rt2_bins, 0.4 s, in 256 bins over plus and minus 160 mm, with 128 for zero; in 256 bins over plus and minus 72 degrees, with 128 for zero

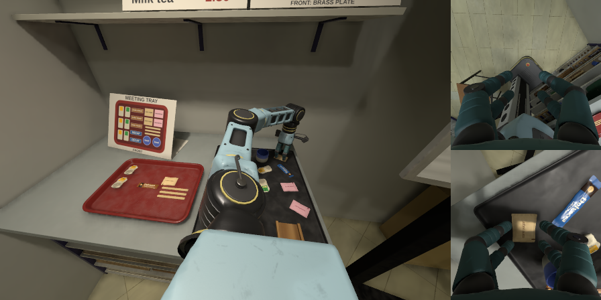R -154 -725 836, 0 0 -100, 43 90 0, 42, tips 19 -29 131, 19 29 131, -19 29 131, -19 -29 131. L 264 288 1070, 0 1 -100, 71 -70 0, 40, tips 19 28 131, 19 -28 131, -19 -28 131, -19 28 131. Base. Head -83 37. Camera 61 -88 1314, 10 -79 -60, -99 -12 0

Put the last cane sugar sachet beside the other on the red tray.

0 126 125 117 128 128 125 159 128 128 128 128 128 128 128 128 128 128 128 128 128 128 128 128 128 128 164 128 128 128 128 128 128 128 128 128 128 128 128 128 128 128 128 128
